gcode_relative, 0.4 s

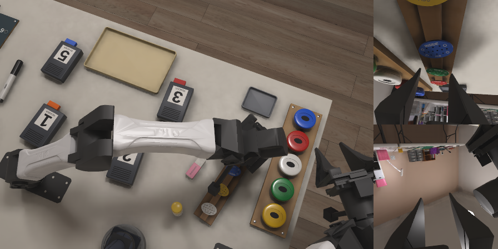R 339 -337 212, 83 55 -8, -56 82 -11, 48. L 326 -191 30, 48 -24 -84, 44 90 0, 53. Camera 58 -139 881, 31 13 -94, 38 -92 0

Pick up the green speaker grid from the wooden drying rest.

T1 G91 G1 X0.0 Y0.0 Z0.0 A0.0 B0.0 C0.0 S48.4
T2 G91 G1 X0.1 Y0.9 Z-3.5 A0.1 B0.2 C0.0 S46.3
